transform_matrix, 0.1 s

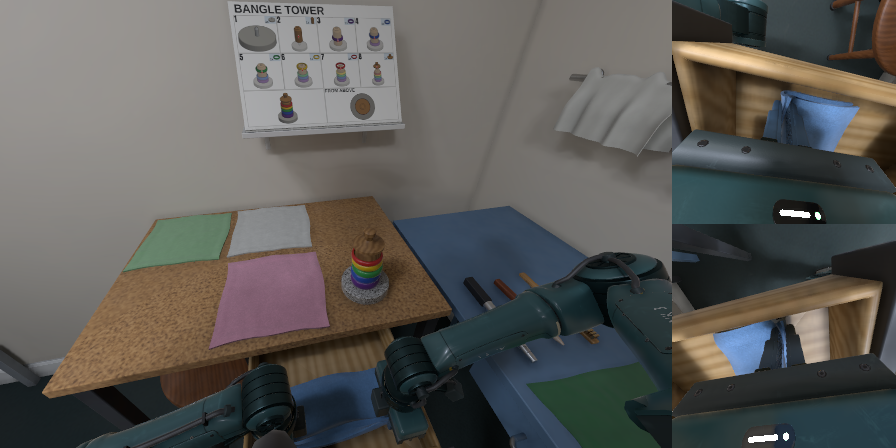R 275 -162 713, 0 0 -100, -100 0 0, 8. L 277 44 709, -1 1 -100, 100 0 -1, 8. Base. Head -12 35. Camera 115 -18 1304, 80 -17 -57, -21 -98 0
right matrix: -0.001 -1.000 0.002 0.275 -1.000 0.001 0.005 -0.162 -0.005 -0.002 -1.000 0.713; gripper: 0.008
left matrix: 0.000 1.000 -0.006 0.277 1.000 0.000 0.007 0.044 0.007 -0.006 -1.000 0.709; gripper: 0.008
base: 0.000 0.000 0.000
head: -0.208 0.609

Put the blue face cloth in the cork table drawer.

right matrix: -0.001 -1.000 0.001 0.274 -1.000 0.001 0.005 -0.163 -0.005 -0.001 -1.000 0.711; gripper: 0.007
left matrix: -0.002 1.000 -0.006 0.275 1.000 0.002 0.007 0.045 0.007 -0.006 -1.000 0.707
head: -0.208 0.611
